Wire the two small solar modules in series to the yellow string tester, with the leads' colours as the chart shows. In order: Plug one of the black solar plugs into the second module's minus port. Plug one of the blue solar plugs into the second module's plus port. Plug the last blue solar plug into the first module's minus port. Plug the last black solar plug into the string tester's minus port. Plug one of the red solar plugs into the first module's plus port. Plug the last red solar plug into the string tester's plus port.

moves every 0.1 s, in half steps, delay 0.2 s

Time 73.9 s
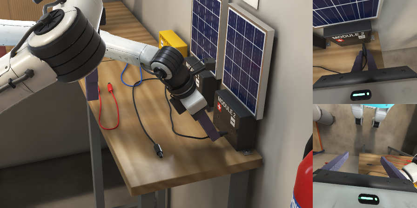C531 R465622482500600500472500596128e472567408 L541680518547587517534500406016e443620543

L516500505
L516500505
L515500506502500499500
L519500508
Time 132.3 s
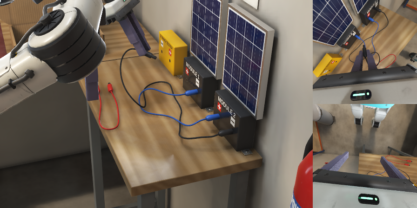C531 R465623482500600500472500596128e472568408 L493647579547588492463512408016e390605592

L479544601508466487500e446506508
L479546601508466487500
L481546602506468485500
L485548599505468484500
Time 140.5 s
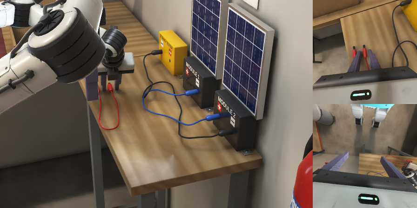C531 R465623482500600500472500596128e472568408 L465688597489582556598500520030e403620586

L500500500500500500470
hold
hold
hold
hold
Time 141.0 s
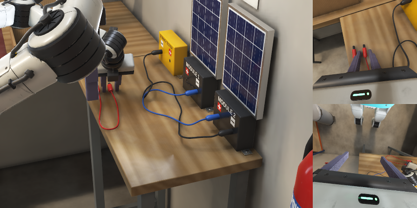C531 R465623482500600500472500596128e472568408 L465689597489582556598500520021e403620586

hold
hold
hold
L503476500
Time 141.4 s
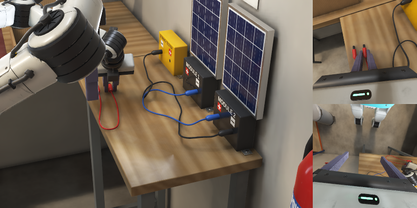C531 R465623482500600500472500596128e472568408 L465689597489582556598500520016e403620586

L509454498497506500500
L527446492490526503500
L546450488484544505500
L558468487485552504500
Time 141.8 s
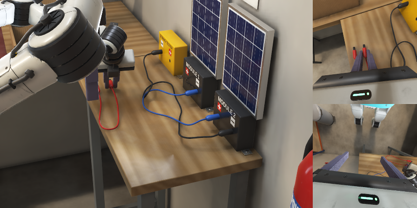C531 R465623482500600500472500596128e472568408 L466682597491583555599500515016e402617587

L560486487487556502500
L559498486490558500500
L556500485490556497500
L555502486495556496500
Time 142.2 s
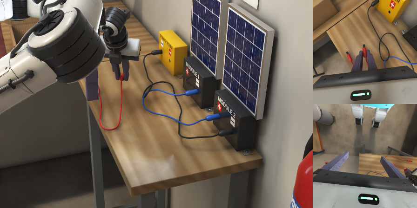C531 R465623482500600500472500596128e472568408 L479677594508589545597503476016e401614588

L556504488498558494500e491496504
L558504487500558493500e491494504
L558502487501558492500
L561504492506556491500
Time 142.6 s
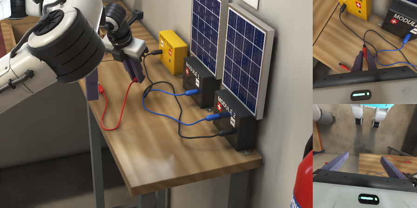C531 R465622482500600500472500596128e472568408 L491677591528590534578500437016e400614588

L566506495509554488500
L567506499509546488500
L562506506507536490500
L549506508505520494500
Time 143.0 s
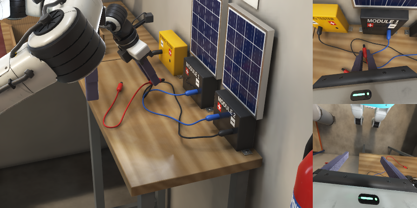C531 R465623482500600500472500596128e472568408 L503678589544587524550499414016e400615588

L533504508
L519502506
L508500504
hold
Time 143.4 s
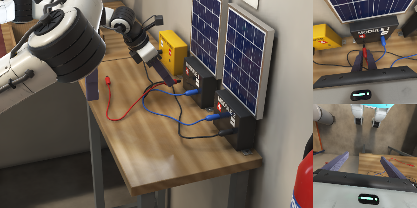C531 R466623482500600500472500596128e472568408 L514679591552584519535500406016e405617586

L500500500
hold
hold
hold
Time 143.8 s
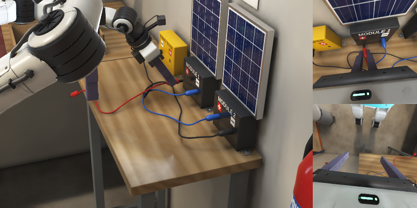C531 R465622482500600500472500596128e472568408 L515679591552583519535500406016e405617586

hold
hold
hold
hold
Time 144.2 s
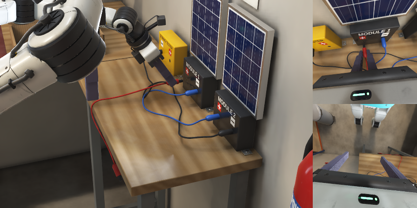C531 R465623482500600500472500596128e472568408 L515680591552583519535500406016e405617586

hold
hold
hold
hold
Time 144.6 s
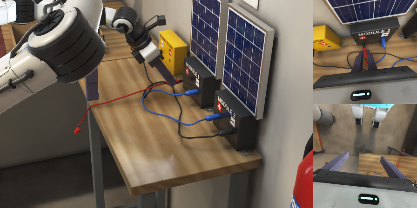C531 R465623482500600500472500596128e472568408 L515680591552583519535500406016e405617586

hold
hold
hold
hold
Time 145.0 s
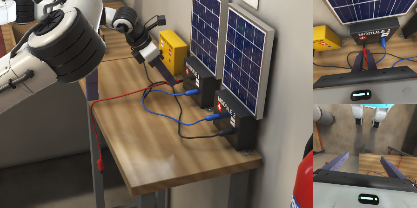C531 R465623482500600500472500596128e472568408 L515679591552583519535500406016e405617586

L503500500
L510500503
L514500505500502497500
L516500505
